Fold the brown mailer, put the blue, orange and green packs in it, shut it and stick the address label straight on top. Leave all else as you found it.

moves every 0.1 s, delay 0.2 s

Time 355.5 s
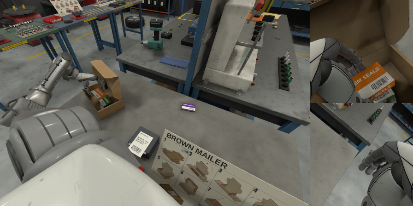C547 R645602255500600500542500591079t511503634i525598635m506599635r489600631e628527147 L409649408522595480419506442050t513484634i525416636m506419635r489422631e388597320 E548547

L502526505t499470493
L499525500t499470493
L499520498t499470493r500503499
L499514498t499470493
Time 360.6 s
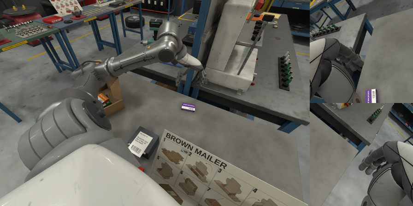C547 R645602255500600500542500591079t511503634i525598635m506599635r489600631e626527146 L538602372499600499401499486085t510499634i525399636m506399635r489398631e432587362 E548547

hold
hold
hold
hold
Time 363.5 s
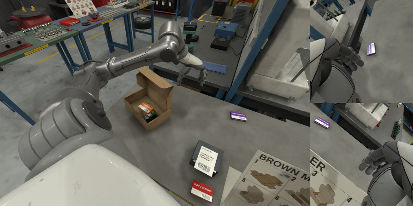C547 R645602255500600500542500591079t511503634i525598635m506599635r489600631e631527145 L538602372500600500401500486085t510499634i525399636m506399635r489398631e437587361 E548547

B457567498
B457566499
B457565499
B458564499
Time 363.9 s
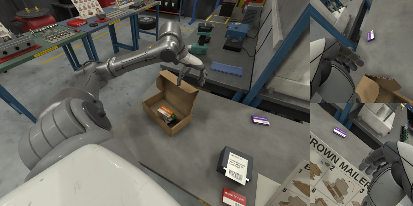C547 R645602255500600500542500591079t511503634i525598635m506599635r489600631e631527145 L538602372500600500401500486085t510499634i525399636m506399635r489398631e437587361 E548547

B459564498
B460562498
B462559499
B464556499
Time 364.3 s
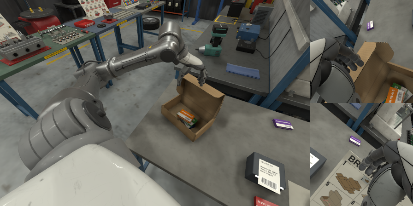C547 R645602255500600500542500591079t511503634i525598635m506599635r489600631e631527145 L538602372500600500401500486085t510499634i525399636m506399635r489398631e437587361 E548547

B465554499
B467550499
B470547499
B473543499
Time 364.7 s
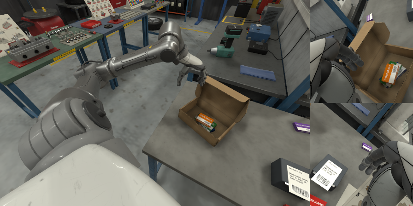C547 R645602255500600500542500591079t511503634i525598635m506599635r489600631e627527146 L539602372500600500401500486085t510499634i525399636m506399635r489398631e434587362 E548547

B475539499
B477534499
B480530499
B484525500
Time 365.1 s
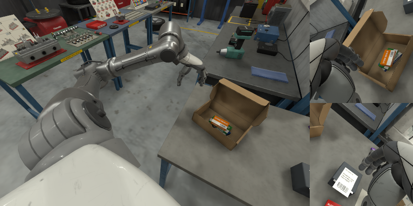C547 R645602255500600500542500591079t511503634i525598635m506599635r489600631e630527145 L539602372500600500401500486085t510499634i525399636m506399635r489398631e436587362 E548547

B487520500
B490515500
B493511499
hold
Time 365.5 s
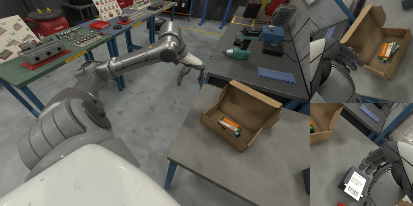C547 R645602255500600500542500591079t511503634i525598635m506599635r489600631e629527146 L539602372500600500401500486085t510499634i525399636m506399635r489398631e435587362 E548547

hold
hold
hold
hold
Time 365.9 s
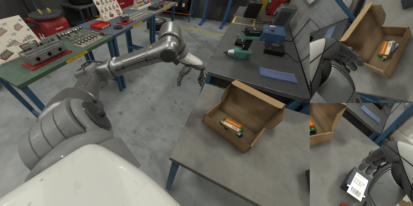C547 R645602255500600500542500591079t511503634i525598635m506599635r489600631e627527146 L539602372500600500401500486085t510499634i525399636m506399635r489398631e434587362 E548547

hold
hold
hold
hold
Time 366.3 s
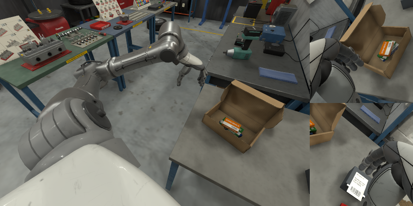C547 R645602255500600500542500591079t511503634i525598635m506599635r489600631e627527146 L538602372500600500401500486085t510499634i525399636m506399635r489398631e433587362 E548547

hold
E489500
E465500
E431499
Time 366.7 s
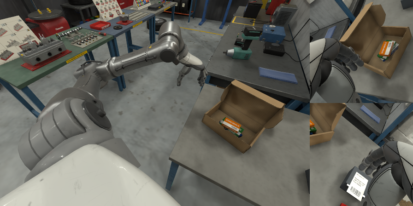C547 R645602255500600500542500591079t511503634i525598635m506599635r489600631e627527146 L538602372500600500401500486085t510499634i525399636m506399635r489398631e433587362 E548547

E397498
E371498
E358498
E361498
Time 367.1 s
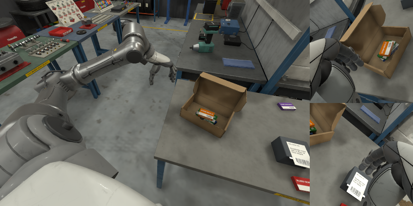C547 R632602294500600500515500599079t511503634i525598635m506599635r489600631e645527185 L497602377500600500409500459085t510499634i525399636m506399635r489398631e399588339 E532547

E379498
E410498
E446499
hold
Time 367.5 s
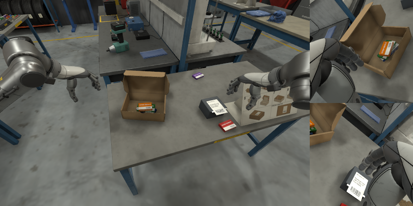C547 R578602354500600500461500592079t511503634i525598635m506599635r489600631e647527268 L419602353500600500444500417085t510499634i525399636m506399635r489398631e356588268 E500546

hold
hold
hold
hold
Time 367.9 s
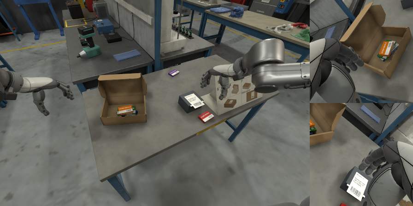C547 R560602363500600500449500586079t511503634i525598635m506599635r489600631e640527287 L404602341500600500456500410085t510499634i525399636m506399635r489398631e353588249 E492546

hold
Rt500501501i500502500
Rt501510502i501512498m500507501r500501500
Rt507543501i502529491m500524501r499512499
Rt513572489i503543479m499544492r496535492
Rt518589465i503542474m499551481r494543484
Rt513562468i502525482m498537481r494537481
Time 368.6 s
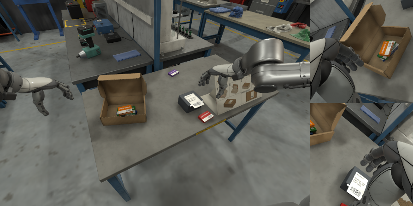C547 R560602363500600500449500586068t517539636i527626627m506623636r487613630e640527287 L404602341500600500456500410085t510499634i525399636m506399635r489398631e352588249 E492546

Rt507531478i501510491m499519486r496519487
Ri500505494m499510491r498511491
Rt501504496m500507493r499508493
R495503501t501505496r500506494 L500502502500498499500t500502500i500498500m500498500r500497500
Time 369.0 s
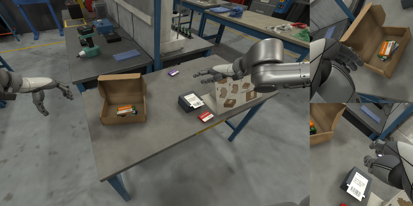C547 R560602363500600500449500586039t529600606i529651609m505659616r482650612e640527287 L404602341500600500456500410085t510499634i525399636m506399635r489398631e353588249 E492546

R481515508500499500500 L500511513499493495500t499505500i500495500m500495500r500495500
R467527515500497500500r500502497 L501521523498488492500
R459534519500497500500r500503497 L500526530498485490500
R458535520500497500500 L500527530498484490500
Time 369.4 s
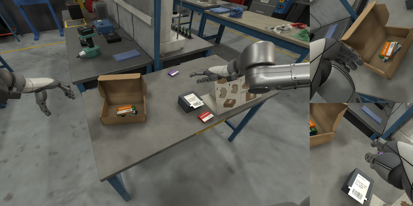C547 R555606366500600500448500585040t530604602i529654604m505665611r481654608e638529292 L404605345504600499462501408091t510503634i525395636m506395635r489395631e353590251 E492546

R459533518501497500500 L501525528499484490500
R459532517501497500500r499501498 L502525527499484490500
R459532517501497501500r500500499e467529538 L501524527499484490500
R460533518501497501500r500499501e464530535 L501525528499484490500
